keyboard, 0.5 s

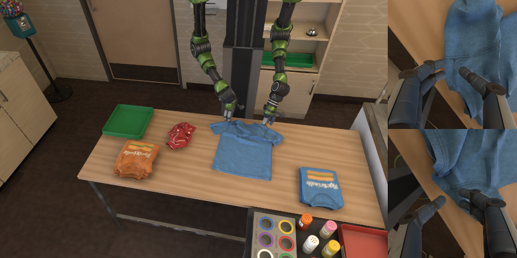R 156 1131 1146, -1 100 -3, -49 -3 -87, 21, tips 0 -20 146, 12 19 147, -12 19 147. L 374 1131 1075, 2 100 1, -70 2 -72, 22, tips 0 20 146, 12 -19 147, -12 -18 147. Base. Camera 1190, -4 73 68, 100 6 0

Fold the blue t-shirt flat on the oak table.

R> f15 s1 q1 L> f14 s1 q1
